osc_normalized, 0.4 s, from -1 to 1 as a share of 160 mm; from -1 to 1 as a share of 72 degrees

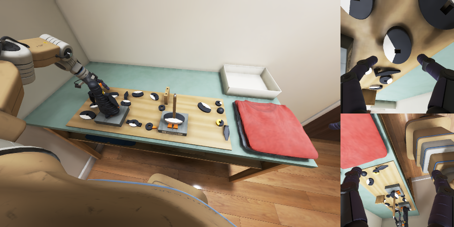R 322 -317 1041, 5 26 -97, -98 18 0, 126, tips 0 -74 146, 0 74 147. L 462 565 826, 26 -29 -92, 73 69 -1, 73, tips 0 45 146, 0 -45 146. Base. Head 20 52. Camera 97 27 1296, 58 21 -79, 34 -94 0

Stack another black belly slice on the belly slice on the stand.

[0.000, 0.000, 0.000, 0.000, 0.000, 0.000, -1.00, 0.000, 0.000, 0.000, 0.000, 0.000, 0.000, -0.001, 0.006, -0.126, 0.000, 0.000, 0.000, -0.16, 0.000, 0.000, 0.000, 0.000, 0.000, 0.000, 0.000, 0.000, 0.000, 0.000, 0.000]
